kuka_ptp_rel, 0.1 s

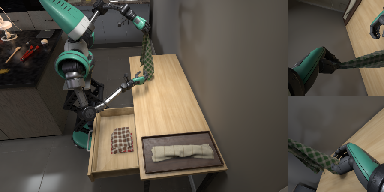R joints 10 38 -39 115 -34 -11 157, 480 -11 1012, 30 95 -1, 95 -30 -1, 24, tips 16 29 123, 21 68 125, 4 70 125, -12 69 122, -28 70 109. L joints 137 48 -106 109 90 -53 -13, 528 103 1287, 61 25 -75, -39 92 -2, 0, tips 15 -42 124, 24 -49 125, 5 -49 126, -12 -46 122, -28 -49 109. Torso joints 317. Base. Camera 354 -1139 1863, 9 71 -70, 99 -12 0

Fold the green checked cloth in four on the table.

R: PTP_REL {A1 -2.18, A2 -2.95, A3 0.14, A4 0.96, A5 -2.53, A6 -2.90, A7 -1.40}
R: GRIP(22.4)
R: SET_thumb({thumb_x -1.6, thumb_y -7.7, thumb_z 2.3})
R: SET_index({index_x 0.0, index_y 3.0, index_z 1.6})
R: SET_middle({middle_x 0.0, middle_y 1.2, middle_z 1.6})
L: PTP_REL {A1 -0.04, A2 -0.06, A3 -0.01, A4 -0.10, A5 0.01, A6 0.02, A7 -0.04}
